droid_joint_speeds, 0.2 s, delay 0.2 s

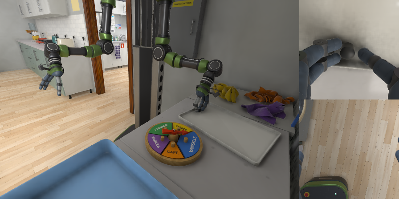R joints 15 4 92 44 -86 62, 571 -261 94, 45 -2 -89, 6 -100 5, 126, tips 0 -75 146, 12 74 147, -12 74 147. L joints 81 -8 97 39 -98 78, 196 514 26, 0 0 -100, 92 -38 0, 23, tips 0 21 145, 12 -18 147, -12 -19 146. Torso joints 782. Base. Camera 949 590 417, -79 -42 -44, -49 87 3

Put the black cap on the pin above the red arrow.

[0.00, 0.00, 0.00, 0.00, 0.00, 0.00, 0.00, 0.000, 0.000, 0.000, 0.000, 0.000, 0.000, 0.000, 0.000, 0.000, 0.00, 0.00, -0.01, 0.00, 0.01, -0.01, 0.82, 0.000, 0.012, 0.009, 0.000, -0.019, 0.004, 0.000, -0.015, 0.009, 0.000, 0.000, 0.000, 0.00]
